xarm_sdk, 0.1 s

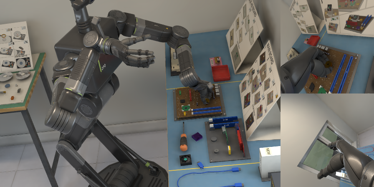R 457 -268 651, 87 49 1, 49 -87 -5, 96, tips 15 -12 123, 21 106 124, 4 106 125, -13 107 122, -28 104 102. L 458 209 46, 0 -1 -100, -22 -97 1, 11, tips 16 -29 125, 15 -66 125, 6 -43 73, -10 -40 66, -21 -39 59. Base. Camera 1125 -1438 1435, -43 68 -59, 89 43 -16
right.set_servo_cartesian([457.2, -268.2, 650.7, -84.2, -87.0, -66.7])
right.set_gripper_position(850)
right.move_thumb(14.9, -12.0, 123.1)
right.move_index(21.1, 105.7, 124.2)
right.move_middle(3.9, 106.3, 125.3)
right.move_ring(-12.5, 106.7, 121.6)
right.move_little(-28.2, 104.4, 102.2)
left.set_servo_cartesian([457.7, 208.9, 45.8, 179.4, -0.3, -12.9])
left.set_gripper_position(94)
left.move_thumb(15.6, -28.8, 124.5)
left.move_index(15.5, -65.6, 125.4)
left.move_middle(6.4, -43.3, 73.4)
left.move_ring(-10.3, -39.7, 65.5)
left.move_little(-21.2, -38.9, 59.2)
base.move(0.0, 0.0, 0.0)

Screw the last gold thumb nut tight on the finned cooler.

right.set_servo_cartesian([456.8, -268.2, 650.9, -84.6, -87.1, -66.2])
left.set_servo_cartesian([457.9, 209.5, 46.0, 179.8, -0.6, -34.9])
left.set_gripper_position(0)
left.move_thumb(16.2, -41.0, 121.4)
left.move_index(17.2, -53.8, 122.3)
left.move_middle(6.4, -43.2, 71.0)
left.move_ring(-10.3, -39.8, 63.0)
left.move_little(-20.6, -39.4, 57.3)
